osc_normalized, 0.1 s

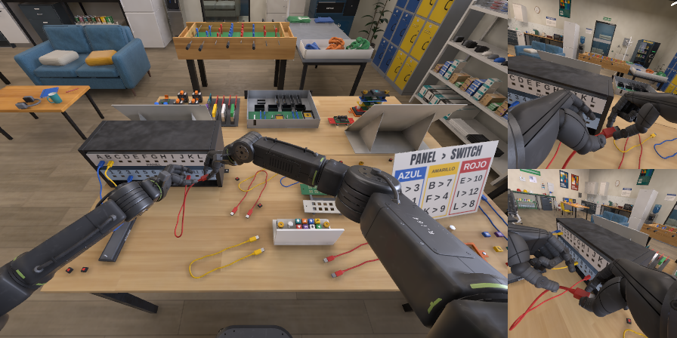R 560 152 237, -28 43 -86, 84 54 0, 3, tips 16 27 104, 17 48 106, 5 38 53, -8 36 47, -18 35 42. L 533 195 260, 38 -69 -61, -87 -49 1, 17, tips 12 -18 104, 13 -60 105, 5 -36 62, -8 -34 55, -18 -33 50. Base. Head 0 48. Camera 133 2 742, 67 0 -75, 0 -100 0

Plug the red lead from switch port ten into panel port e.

[0.000, 0.000, 0.000, 0.000, 0.000, 0.000, 1.00, 0.000, 0.000, 0.000, 0.000, 0.000, 0.000, 0.000, 0.000, 0.000, 0.000, 0.000, 0.000, 0.000, 0.000, 0.000, 0.022, -0.037, -0.038, 0.000, 0.000, 0.000, 0.58, 0.000, 0.000, 0.000, 0.000, 0.000, 0.000, 0.000, 0.000, 0.000, 0.000, 0.000, 0.000, 0.000, 0.000, 0.000, 0.000, 0.000, 0.000, 0.000, 0.000]
